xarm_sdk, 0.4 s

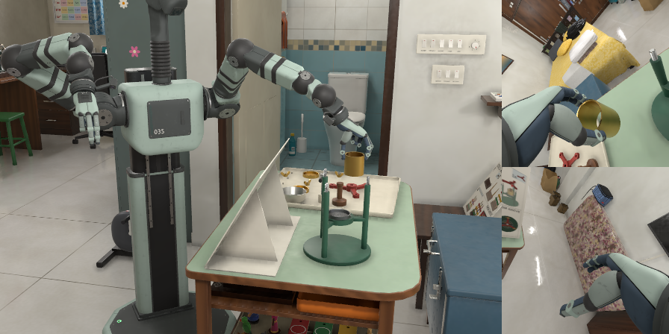R 443 -288 342, 1 1 -100, 100 -9 1, 74, tips 13 -4 105, 20 83 105, 5 83 105, -8 34 55. L 571 435 241, -1 0 -100, -38 -92 0, 51, tips 13 -7 104, 20 -70 105, 5 -71 105, -8 -36 47. Base. Camera 1882 -469 678, -88 38 -29, 40 92 0
right.set_servo_cartesian([442.5, -288.1, 342.0, 179.5, -0.5, 85.1])
right.set_gripper_position(783)
right.move_thumb(12.8, -3.8, 104.6)
right.move_index(20.1, 82.8, 105.1)
right.move_middle(5.3, 83.3, 104.9)
right.move_ring(-8.5, 33.9, 55.3)
left.set_servo_cartesian([571.3, 434.6, 240.7, 179.7, 0.4, -22.5])
left.set_gripper_position(538)
left.move_thumb(12.5, -6.9, 104.3)
left.move_index(20.2, -70.3, 105.1)
left.move_middle(5.1, -70.7, 105.0)
left.move_ring(-8.4, -35.6, 47.1)
base.move(0.0, 0.0, 0.0)

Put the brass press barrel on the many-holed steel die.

right.set_servo_cartesian([442.3, -288.5, 342.0, 179.5, -0.5, 85.1])
left.set_servo_cartesian([646.6, 344.8, 226.4, 179.7, 0.1, -30.6])
left.set_gripper_position(381)
left.move_thumb(13.6, -27.8, 101.5)
left.move_index(19.1, -59.3, 104.3)
left.move_middle(5.1, -61.0, 103.1)
left.move_ring(-8.3, -35.2, 47.5)
base.move(0.0, 0.1, 0.0)
